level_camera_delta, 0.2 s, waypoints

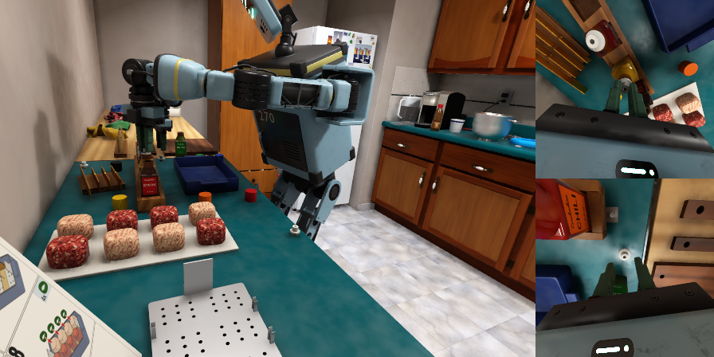R -433 314 1245, -2 100 0, -63 -2 78, 34. L -345 223 858, 0 100 1, 93 1 -37, 14. Base. Camera 378, 2 32 95, 100 -7 0

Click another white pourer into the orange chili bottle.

R500500500 L500516500500500500495
